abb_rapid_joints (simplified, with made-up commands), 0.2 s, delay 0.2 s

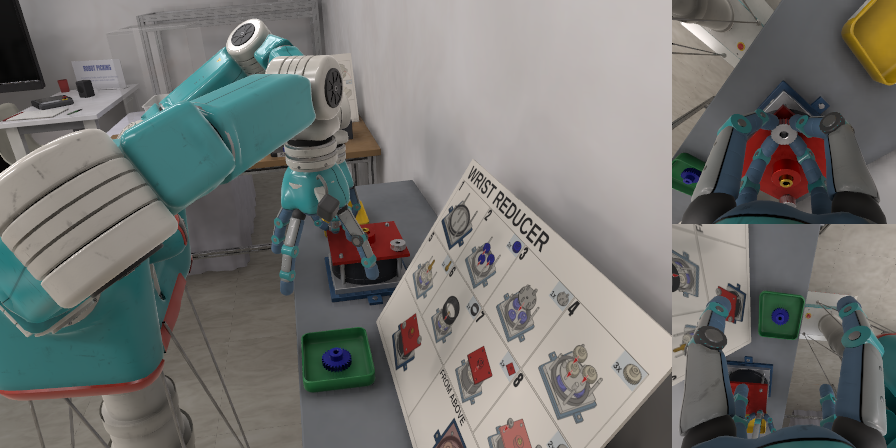R joints 126 77 -91 113 -56 92 99, 386 -251 192, 0 1 -100, -77 64 0, 126, tips 0 -73 123, 72 0 123, 0 72 123, -72 0 123. L joints 127 38 -104 96 -54 70 158, 429 50 92, 0 0 -100, 5 100 0, 20, tips 0 17 121, 17 0 122, 0 -17 121, -17 0 122. Torso joints 320. Base. Camera 363 -820 510, 7 90 -43, 99 -11 -8
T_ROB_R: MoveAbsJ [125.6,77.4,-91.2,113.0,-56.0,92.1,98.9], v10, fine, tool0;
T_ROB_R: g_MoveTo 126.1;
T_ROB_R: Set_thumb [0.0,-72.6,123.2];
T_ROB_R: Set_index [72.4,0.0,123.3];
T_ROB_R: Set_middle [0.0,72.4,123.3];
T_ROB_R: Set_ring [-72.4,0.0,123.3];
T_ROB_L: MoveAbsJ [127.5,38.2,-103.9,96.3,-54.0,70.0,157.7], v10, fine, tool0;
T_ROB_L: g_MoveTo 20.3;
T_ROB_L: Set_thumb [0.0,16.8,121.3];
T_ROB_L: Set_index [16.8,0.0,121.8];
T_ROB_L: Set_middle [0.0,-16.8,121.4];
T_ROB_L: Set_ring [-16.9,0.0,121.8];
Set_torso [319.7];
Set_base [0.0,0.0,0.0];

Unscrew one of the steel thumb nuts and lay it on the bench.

T_ROB_L: MoveAbsJ [125.0,39.0,-100.2,96.3,-56.6,72.5,140.4], v80, fine, tool0;
T_ROB_L: g_MoveTo 28.6;
T_ROB_L: Set_thumb [0.0,21.6,121.3];
T_ROB_L: Set_index [20.7,0.0,122.1];
T_ROB_L: Set_middle [0.0,-21.4,121.6];
T_ROB_L: Set_ring [-21.3,0.0,121.9];
Set_base [0.2,0.0,0.0];
